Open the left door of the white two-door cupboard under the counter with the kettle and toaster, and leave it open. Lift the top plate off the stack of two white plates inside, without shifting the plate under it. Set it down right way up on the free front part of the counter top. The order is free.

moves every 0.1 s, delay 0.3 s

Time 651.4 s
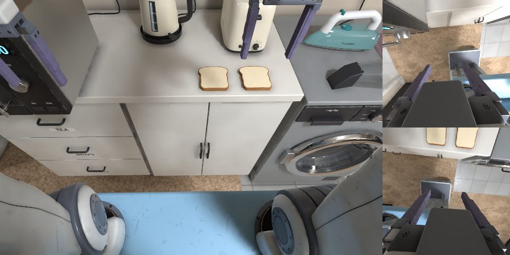C556 R541565342500600500600500503080e549497269 L429570326500600500600500503080e459497260

hold
L504506502
L509515507501501499500
L517529513503502499500
L524542519504503499500
L531552522505504499500
L535558524506505498500
L536560525507505498500
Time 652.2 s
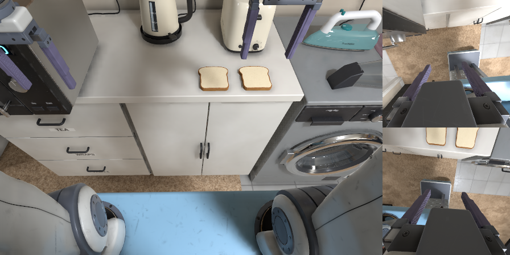C556 R541565342500600500600500503080e549497269 L432575329501600502600499502080e458497260

L537561525508504498500
L538562525508504499500
L538562524508504499500
L539562524509503499500
L539562523510503499500
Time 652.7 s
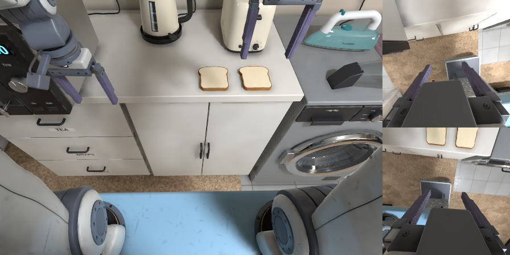C556 R541565342500600500600500503080e549497269 L446599339503600509600498495080e456497270

L539562522511503500500
L539562521511503500500
L540562521511503500500
L540561520512502500460
L540561519513502500460
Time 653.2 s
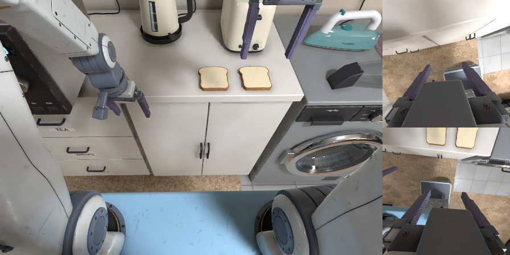C556 R541565342500600500600500503080e549497269 L461624348503598521600499491080e457501289

L541561518514502500463
L542561517515502500500
L541562516515502499500
L541563515516502499500
L540563513516503498500
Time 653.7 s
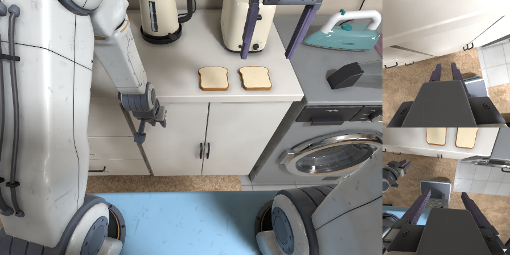C556 R541565342500600500600500503080e549497269 L477648356504593537599501487025e469515314

L540564511517503498500
L539563509518503497500
L539564508518503496500
L539564506519503495500
L538562504519503495500
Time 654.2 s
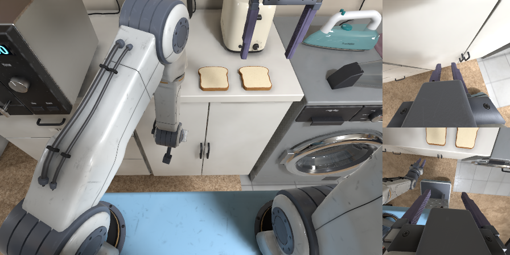C556 R541565342500600500600500503080e549497269 L493674362506583555599503485025e489544330

L536560502519503494500
L531551501516503495500
L524541501513503495500
L516527501509502497500
L509515500
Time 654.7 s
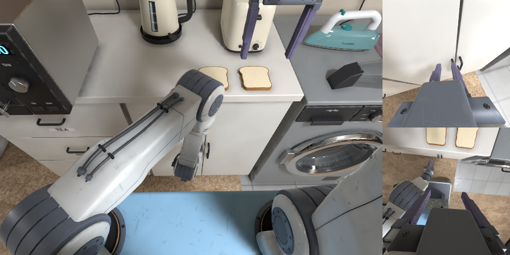C556 R541565342500600500600500503080e549497269 L508698364513566574598501482025e507581329

hold
hold
hold
hold
R500502500 L500502500
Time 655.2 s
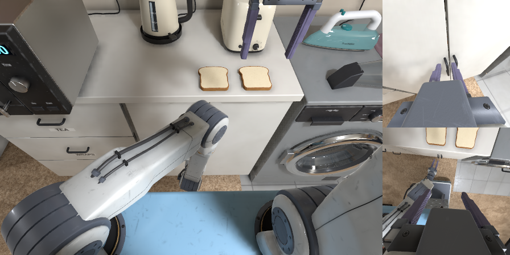C556 R541565342500600500600500503080e549497270 L513707364517558580598500479025e511598323

R500509500e500509500 L500509500e499509501
R500518500e500518500 L500518500e499519501
R500528500e500526500 L499528500e499528500
R500532500e500528500 L500533500e499533500
R500532500e500528500 L500532500e499533500
R500531500e500528500 L500531500e499531500
R500529500e500528500 L500528500e499529500
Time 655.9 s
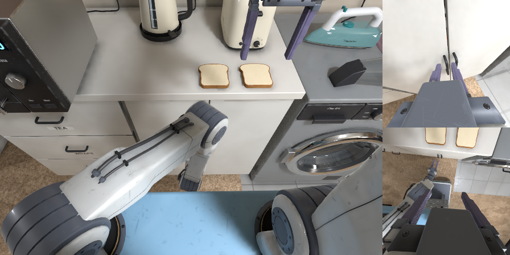C555 R538569338500600500600500500080e544499265 L510711361519558579597500477025e507601319

R500526500e500528500 L500526500e500527501
R500521500e500528499 L500521500e501522502
Re500520499 L500513500
hold
hold
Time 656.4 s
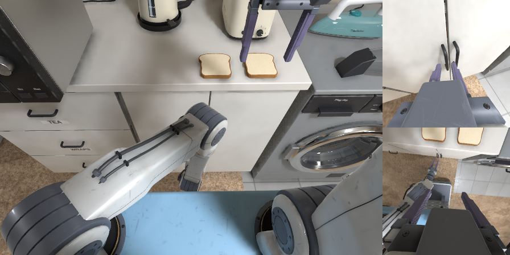C556 R533573342500600500600500502080e541502269 L506715364518558580598500478025e503606322

hold
R500501500
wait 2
L502506507
L504512514500500499500
L506518521
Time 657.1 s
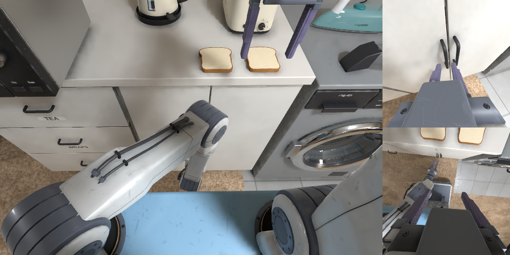C556 R537568341500600500600500501080e544499268 L510710363518558580597500478025e507601322

L506520524
L506518522
L504514519
L503508511
L501504506
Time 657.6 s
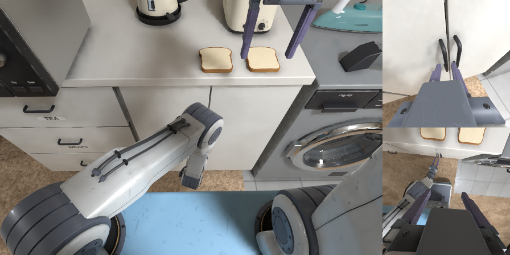C556 R537568341500600500600500501080e544499268 L511715368518558580598500478025e504605323

hold
hold
hold
L500500500500500500475
hold
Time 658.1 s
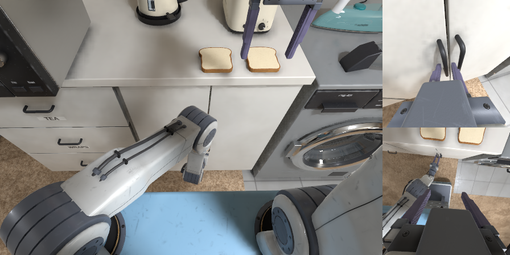C556 R537568341500600500600500501080e544499268 L512718373518558580597499478025e501608324

hold
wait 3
L501500496500503500500
L500500492500506500500
L500500485500511500500
L500500480500514500500
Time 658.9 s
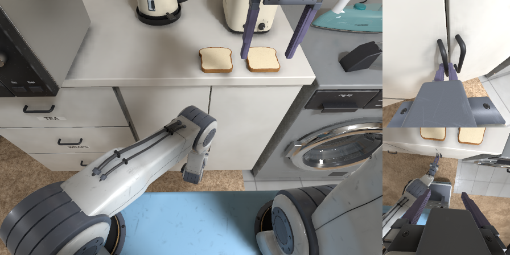C556 R537568341500600500600500501080e544499268 L512718373518558579598500478010e501608324

L498500473500518500500
L497500469500521500500
L496500466500523500500
L494500464500524500500
L492500462500524500500
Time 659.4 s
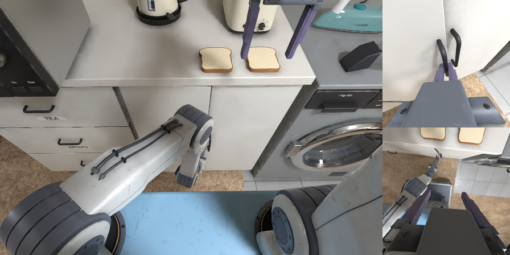C556 R537568341500600500600500501080e544499268 L512718368529558577594500465010e499609325

L490500460500525500500
L488500460500524500500
L486500460500525501500
L484500460500525501500
L481500459499525500500
